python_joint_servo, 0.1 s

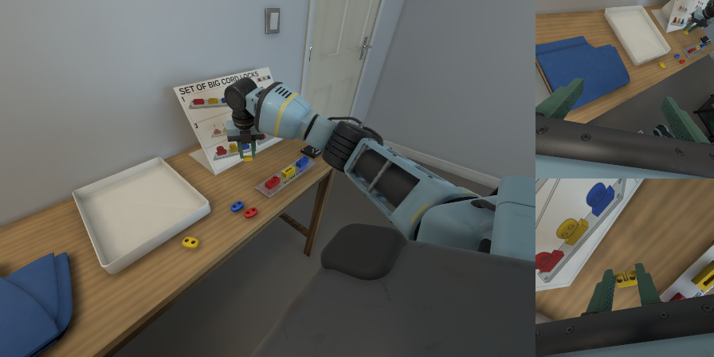R joints 108 42 -58 63 63 -99 -127, 655 -426 849, 10 -10 -99, -63 -77 1, 30. L joints 81 62 2 118 -77 96 11, 455 322 1090, 48 -59 -65, -65 -74 19, 110. Torso joints 316. Base. Head -46 40. Camera 202 -61 1226, 53 -55 -64, -72 -70 0
right.servo_j([1.881, 0.741, -1.018, 1.105, 1.098, -1.731, -2.215])
right.gripper.move(0.030)
left.servo_j([1.419, 1.081, 0.039, 2.067, -1.339, 1.673, 0.200])
left.gripper.move(0.110)
torso.move(0.316)
base.move(0.000, 0.000, 0.000)
head.move(-0.798, 0.701)

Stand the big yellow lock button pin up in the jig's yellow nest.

right.servo_j([1.805, 0.879, -1.024, 1.397, 1.016, -1.648, -2.142])
right.gripper.move(0.000)
